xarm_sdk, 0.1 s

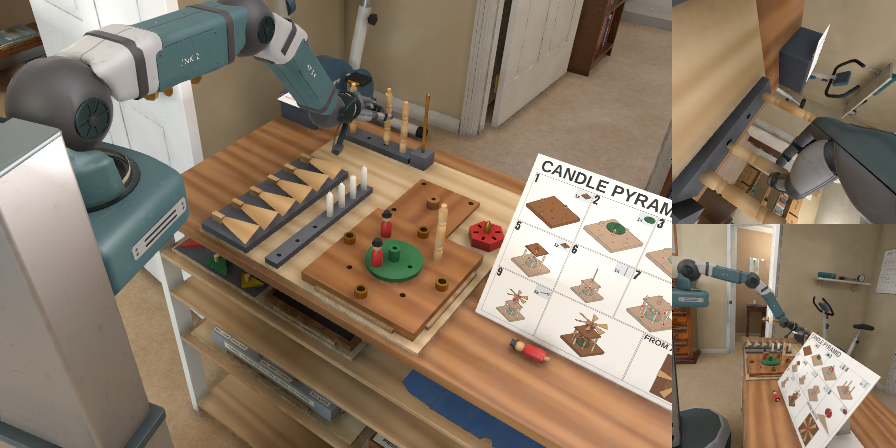R 841 -145 112, 61 -68 -39, 73 68 -4, 4, tips 16 33 124, 16 59 126, 7 44 67. Base. Camera -418 -545 843, 72 30 -63, 38 -92 -1
arm.set_servo_cartesian([841.2, -145.3, 112.5, -173.8, 66.8, 138.6])
arm.set_gripper_position(36)
arm.move_thumb(15.8, 32.6, 123.8)
arm.move_index(15.6, 59.4, 125.9)
arm.move_middle(6.8, 43.9, 66.6)
base.move(0.0, 0.0, 0.0)

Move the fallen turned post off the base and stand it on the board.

arm.set_servo_cartesian([842.1, -143.4, 113.4, -173.8, 66.8, 138.6])
arm.set_gripper_position(0)
arm.move_thumb(15.9, 37.4, 122.7)
arm.move_index(16.4, 54.5, 124.6)
arm.move_middle(6.8, 44.0, 66.0)
